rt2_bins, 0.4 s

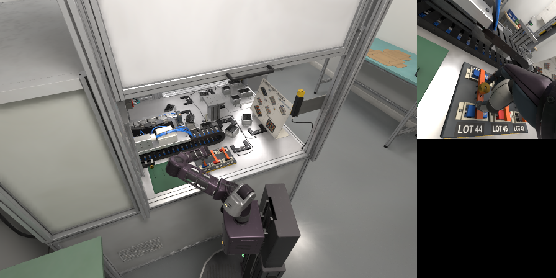R 211 -567 64, 0 0 -100, -4 -100 0, 25, tips 12 15 104, 12 68 105, 6 36 62, -8 34 56, -18 33 50. Base. Camera 200 480 1252, -2 -72 -69, -100 3 0

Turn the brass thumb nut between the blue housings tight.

0 121 142 128 128 128 128 197 128 128 128 128 125 128 128 128 128 128 128 128 128 128 128 128 128 128
